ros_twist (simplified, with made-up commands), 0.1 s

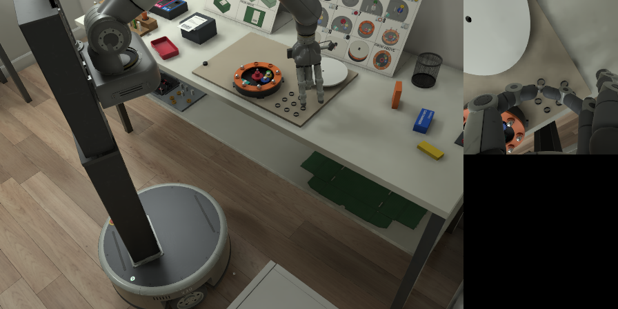R 661 -121 908, -2 -7 -100, -31 -95 7, 8, tips 0 -18 158, 30 104 173, 0 13 160, -30 100 175. Base. Camera -29 -1152 1847, 24 65 -72, 90 -43 -9

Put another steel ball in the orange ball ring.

twist: {linear: {x: -0.024, y: 0.177, z: 0.075}, angular: {x: 0.04, y: -0.10, z: 0.64}}
gripper: {position: 0.000}
thumb: {thumb_x: 0.000, thumb_y: 0.000, thumb_z: 0.000}
index: {index_x: 0.000, index_y: -0.030, index_z: 0.017}
middle: {middle_x: 0.000, middle_y: 0.000, middle_z: 0.000}
ring: {ring_x: 0.000, ring_y: 0.000, ring_z: 0.000}
cmd_vel: {linear: {x: 0.000, y: 0.000}, angular: {z: 0.00}}
